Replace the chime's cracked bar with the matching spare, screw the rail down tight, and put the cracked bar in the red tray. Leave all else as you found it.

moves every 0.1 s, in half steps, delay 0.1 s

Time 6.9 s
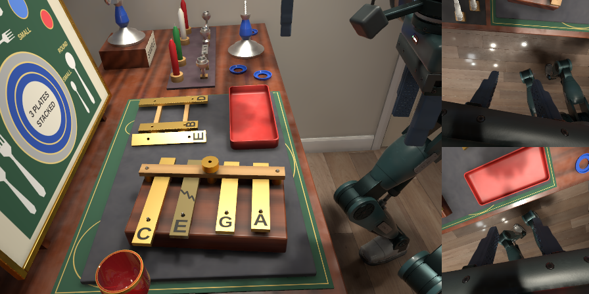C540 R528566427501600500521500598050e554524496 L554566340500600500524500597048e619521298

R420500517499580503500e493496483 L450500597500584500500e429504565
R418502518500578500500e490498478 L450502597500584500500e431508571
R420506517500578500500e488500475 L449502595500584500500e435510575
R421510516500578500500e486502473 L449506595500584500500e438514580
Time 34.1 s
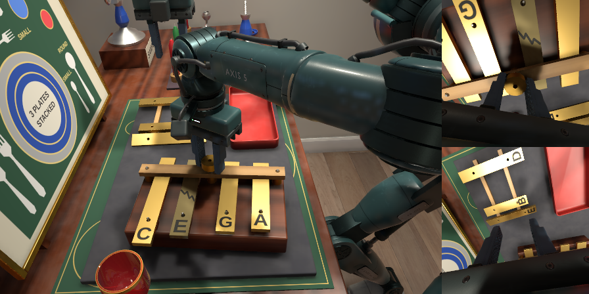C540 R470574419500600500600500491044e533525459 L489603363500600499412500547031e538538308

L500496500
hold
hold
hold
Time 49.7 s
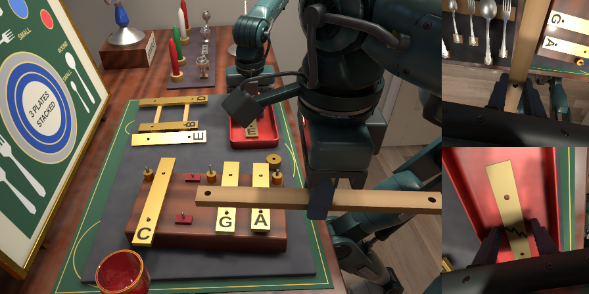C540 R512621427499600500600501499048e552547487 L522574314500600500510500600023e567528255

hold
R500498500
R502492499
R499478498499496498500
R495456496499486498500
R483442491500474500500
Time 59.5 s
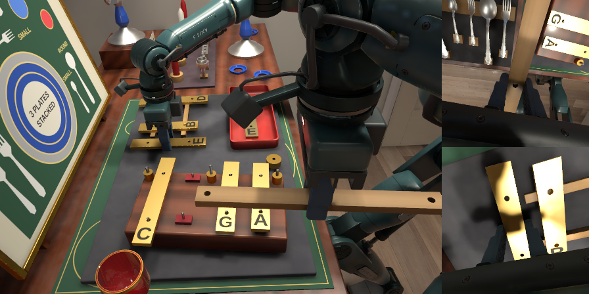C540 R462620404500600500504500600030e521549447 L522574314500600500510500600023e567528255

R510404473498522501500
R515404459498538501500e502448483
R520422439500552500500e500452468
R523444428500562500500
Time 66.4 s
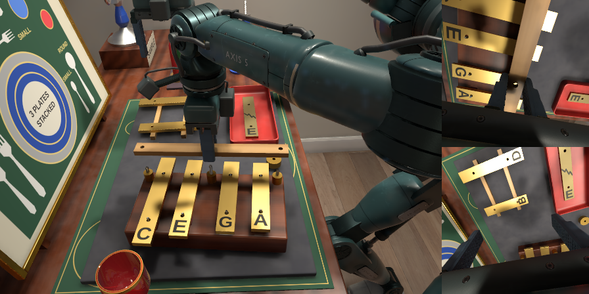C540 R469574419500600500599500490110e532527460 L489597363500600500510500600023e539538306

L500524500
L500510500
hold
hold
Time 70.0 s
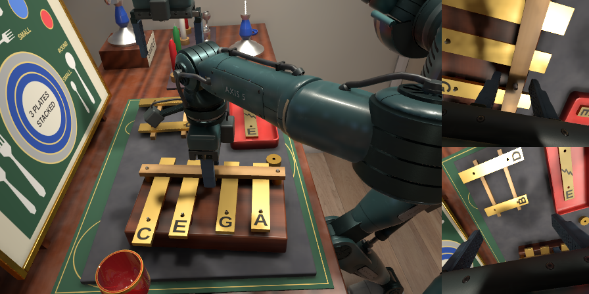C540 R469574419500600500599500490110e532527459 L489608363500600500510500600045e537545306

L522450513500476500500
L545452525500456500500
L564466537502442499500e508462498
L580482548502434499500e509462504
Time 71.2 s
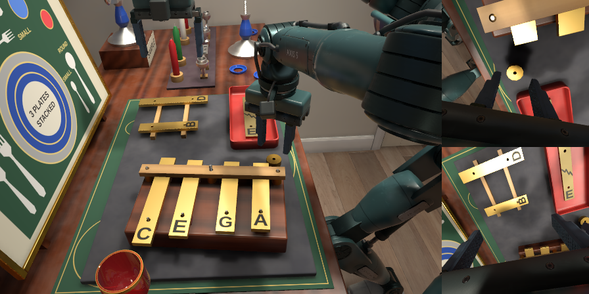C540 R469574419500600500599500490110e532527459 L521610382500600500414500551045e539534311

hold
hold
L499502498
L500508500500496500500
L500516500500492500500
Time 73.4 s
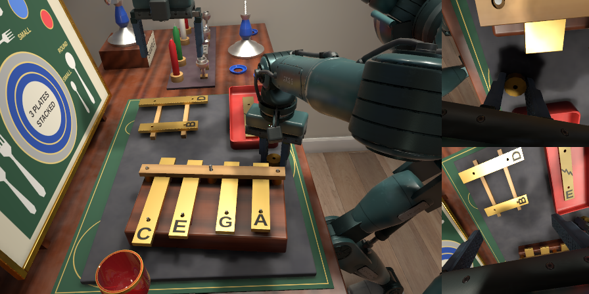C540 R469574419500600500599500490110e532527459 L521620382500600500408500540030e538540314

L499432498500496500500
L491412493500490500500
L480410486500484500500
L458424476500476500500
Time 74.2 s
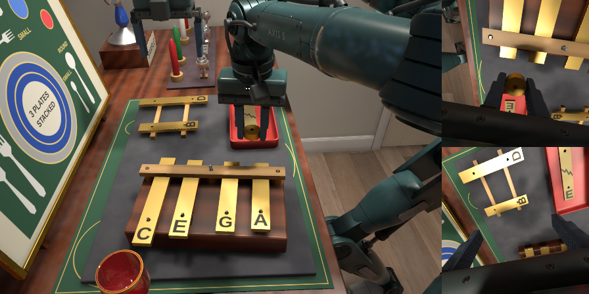C540 R469574419500600500599500490110e532527459 L507596374501600500401500515030e541530308

L420506452498468501500
L436512463499472503500
L454518474501478502500
L475516485500486500500
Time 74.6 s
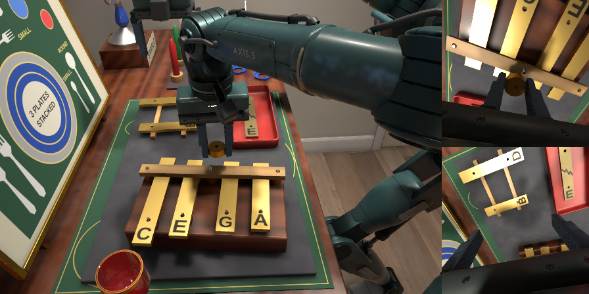C540 R469574419500600500599500490110e532527460 L491598365500600500400500494030e540533307

L489512493500492500500
hold
L500502500
L500500500
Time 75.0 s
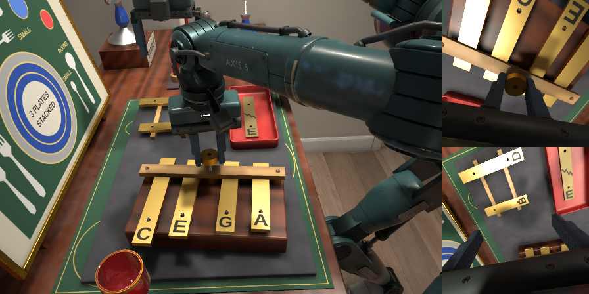C540 R469574419500600500599500490110e532527460 L489600363500600500401500489030e539535308

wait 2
L500502500
L500504500
L500508500
L500508500
L500508500
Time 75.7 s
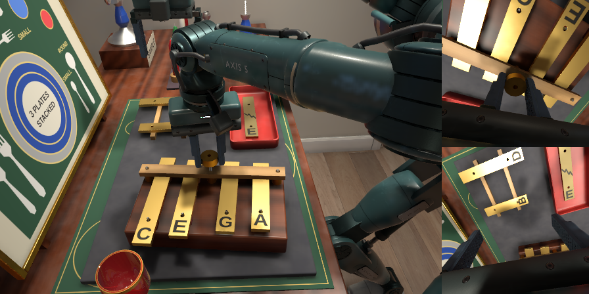C540 R469574419500600500599500490110e532527460 L489601363500600500401500489030e539536308

L500508500
L500508500
L500508500
L500510500
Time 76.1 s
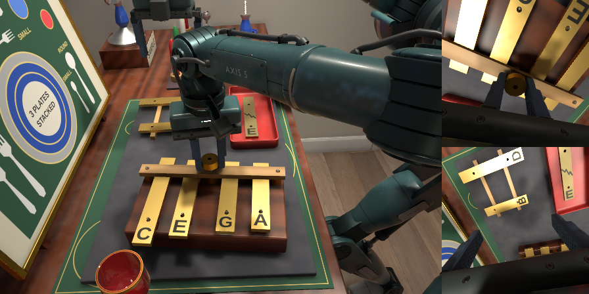C540 R469574419500600500599500490110e532527460 L489603363500600500401500489030e539537308

L500510500
hold
hold
L500508500498542501500
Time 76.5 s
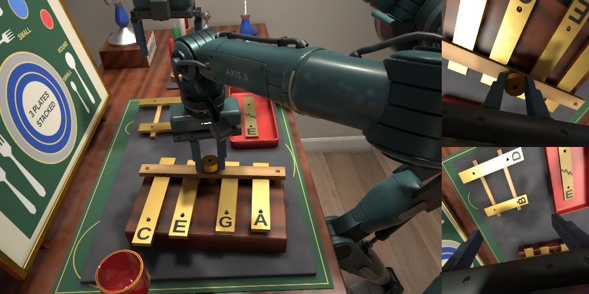C540 R470574419500600500599500490110e532527460 L489604363500600500401500489030e538537308

L500508500498586501500e500508496
L500508500498608501500e498510497
L500508500498612501500e498510497
L500508500498612501500e496512498
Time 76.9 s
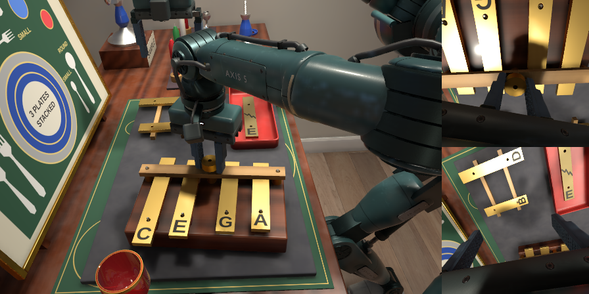C540 R470574419500600500599500489110e532527460 L489604363500600500411500545030e538539307

L500508500498610501500e498510497
L500508500498610501500
L502508499498612501500
L502508499497612499500
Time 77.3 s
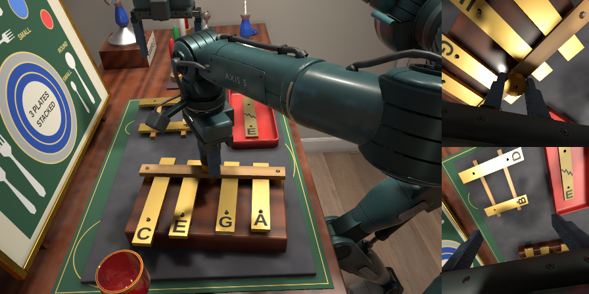C540 R470574419500600500599500490110e532527460 L489604363500600501468499595030e538541306

L502508499497610499500e499510498
L502508499497610499500e498508501
L502508499497612499500e498508501
L502508499498612501500e497510499
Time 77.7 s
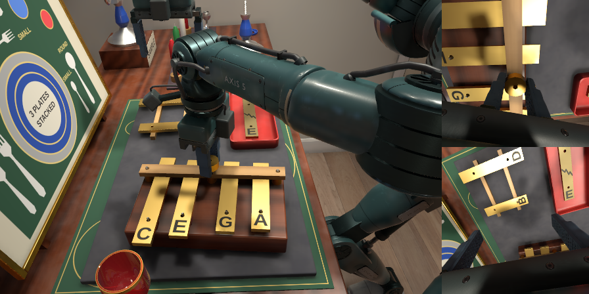C540 R470574419500600500599500490110e532527460 L489604364500600501544499590030e538543306

L502508499498610501500e497510499
L502508499497610502500e497512499
L502508499497612502500e497510502
L501508497497612502500e497508502
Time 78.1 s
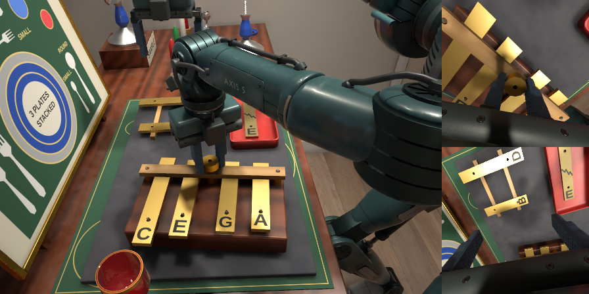C540 R470574419500600500599500490110e532527459 L489604364500600501597500523030e537545305

L501508497496610500500e498508504
L501508497498610501500e497508499
L501508497498610501500e497508499
L499508498498612501500e499510498
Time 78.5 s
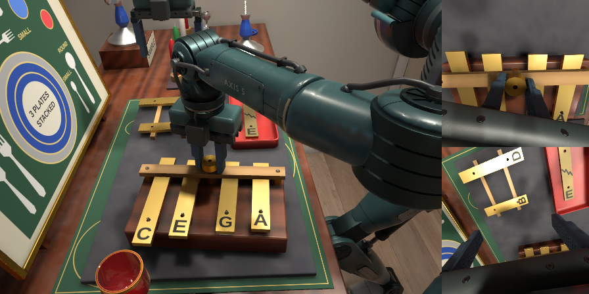C540 R470574419500600500599500490110e532527460 L489604364500600501585500447030e537546305

L499508498498612501500e499510498
L499508498498610501500e501506497
L499508498498610501500
L499508498498610501500
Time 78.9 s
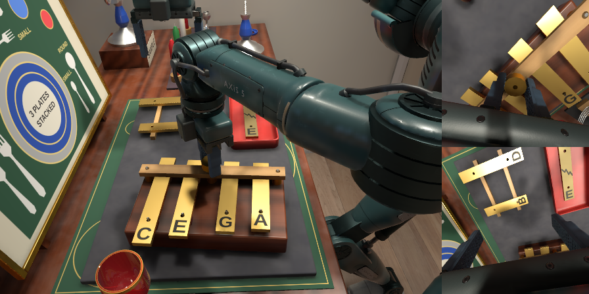C540 R470574419500600500599500489110e532527460 L489604364500600501533501405030e537547305

L499508498498610501500
L499508498498610501500e501504497
L500508500498604501500e500500500
L500508500498568501500
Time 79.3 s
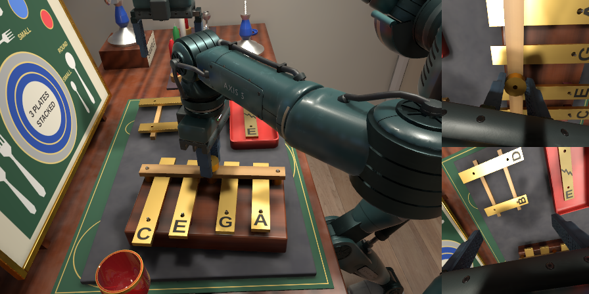C540 R470574419500600500599500490110e532527459 L489604363501600501457501410030e537548305

L500508500498528501500
hold
hold
L500500500500500500500
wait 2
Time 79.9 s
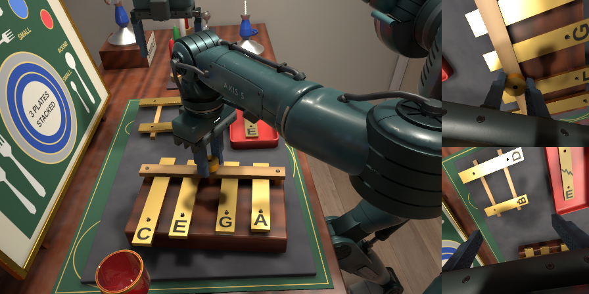C540 R469574419500600500599500490110e532527459 L489604363501600501439501420030e537548305

hold
L500504500498458501510
L500506500498414501500
L500506500500392500500e499496503
L500502500501390502500
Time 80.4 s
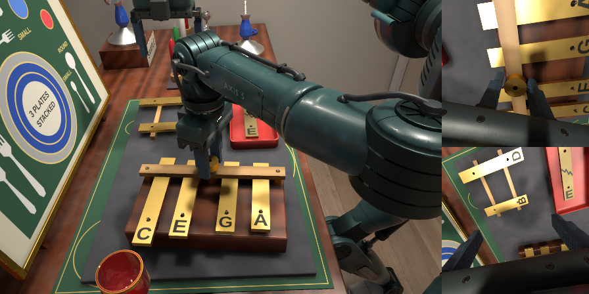C540 R469574419500600500599500490110e532527460 L489604363500600500465500406040e537548305

L500498500501390502500
L500498500502392499500e502494499
L500500500502392499500
L500500500500390500500
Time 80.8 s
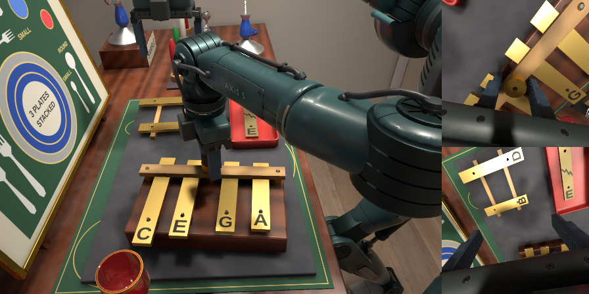C540 R469574419500600500599500490110e532527460 L489604363500600500541500409040e537547305

L500500500500390500500e501492502
L500500500500390500500
L500498500501392502500
L500500500501392502500e499492503
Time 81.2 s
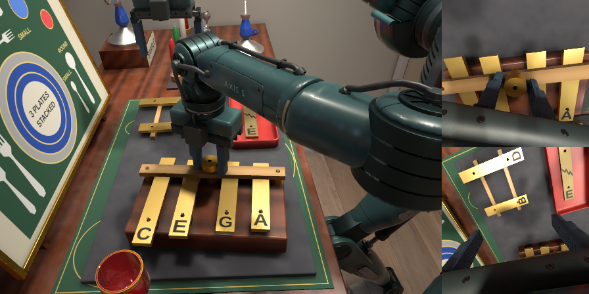C540 R469574419500600500599500490110e532527459 L489604363500600500594500465040e537546306

L500500500502390499500
L500498500502390499500
L500498500502390499500e503488501
L500498500501392502500
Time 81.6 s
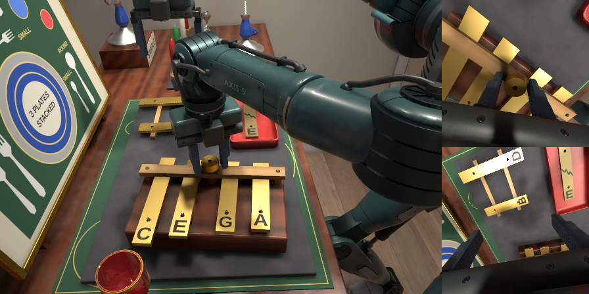C540 R469574419500600500599500490110e532527460 L489604363500600500591500541040e537545306

L500500500500392500500
L500500500502390499500
L500500500502390499500e503490501
L500500500501390502500
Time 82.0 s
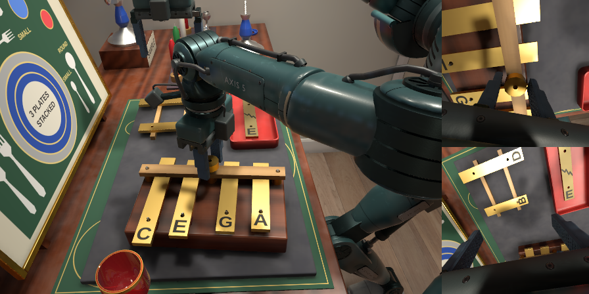C540 R469574419500600500599500490110e532527460 L489604363500600500536500593040e537543306

L500498500500392500500
L500500500502392499500e502488503
L500500500502390499500
L501500502501390502500
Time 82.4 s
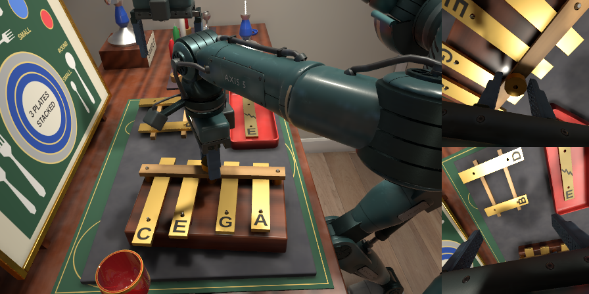C540 R469574419500600500599500490110e532527460 L489604363500600500460500592040e538541307

L500500500500390500500e503488505
L500498500500406500460
L500498500500478500500
L500500500500558500500
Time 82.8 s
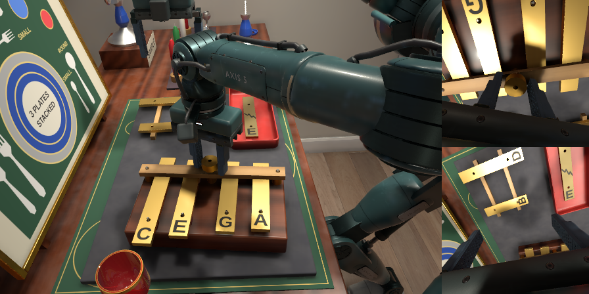C540 R469574419500600500599500490110e532527459 L489604363500600500408500539036e538538308

L500500500500602500500e499510494
L500500500500610500500
L500500500500610500500
L500500500498610501500e497506499
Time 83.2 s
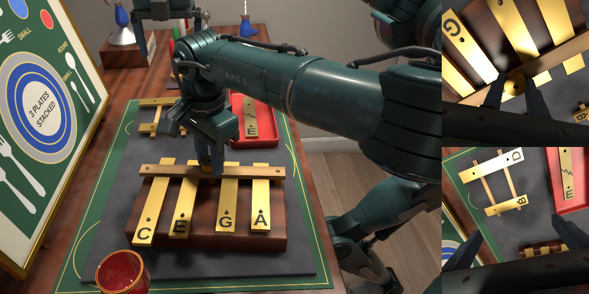C540 R469574419500600500599500490110e532527459 L489604363500600500443500582031e538540307

L500500500498612501500
L500500500497612499500
L500500500497610499500
L500500500497610499500e499504503
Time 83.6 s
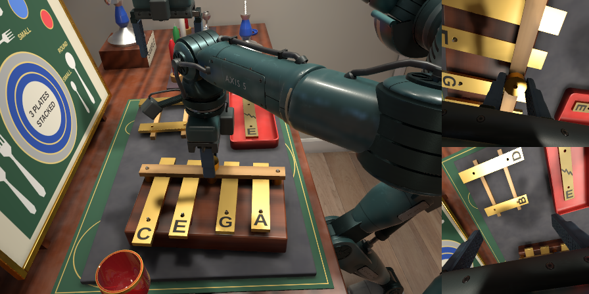C540 R469574419500600500599500490110e532527459 L489604363500600500528500596031e537543306

L500500500498610501500
L500500500498610501500
L500500500498610501500e501506497
L500502500498612501500
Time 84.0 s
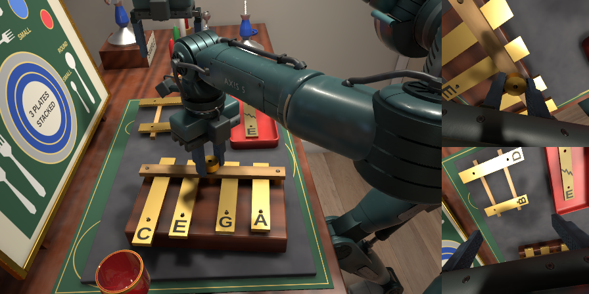C540 R469574419500600500599500490110e532527460 L489604363500600501583499556031e537544305

L500500500498612501500
L500500500498610501500e500504500
L500500500498610501500
L500502500498610501500
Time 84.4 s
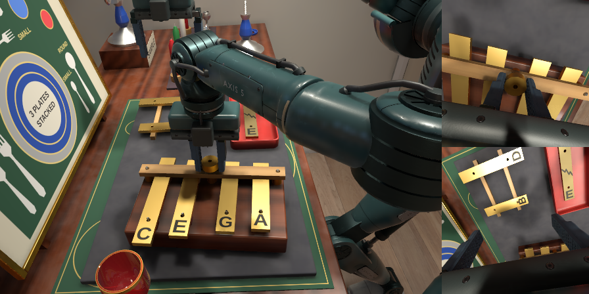C540 R469574419500600500599500490110e532527459 L489604363501600501598499480031e537546305

L500502500498610501500e500502500
L500500500498610501500
L500502500498612501500
L502502499498612501500
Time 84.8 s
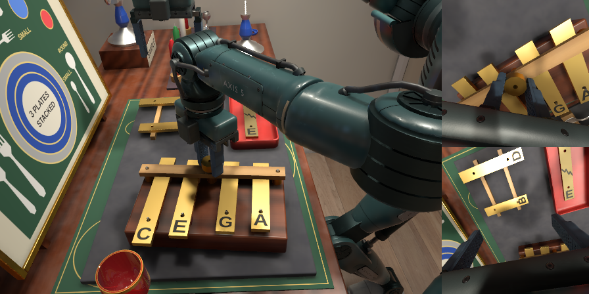C540 R469574419500600500599500490110e532527459 L489604363500600500555500417031e537547306

L502502499498610501500e499504498
L502502499500610500500
L502502499499610498500
L502502499497604499500e502500499
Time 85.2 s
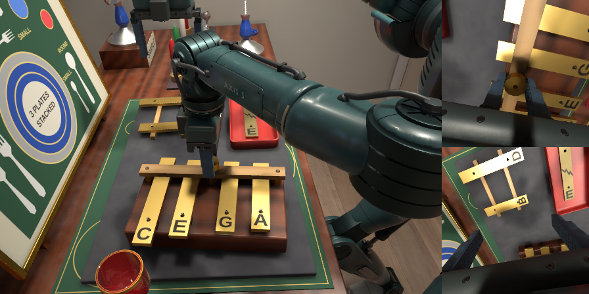C540 R469574419500600500599500490110e532527460 L489604363500600500479500402031e537548305

L502502499498566501500
L502500499498526501500
hold
hold
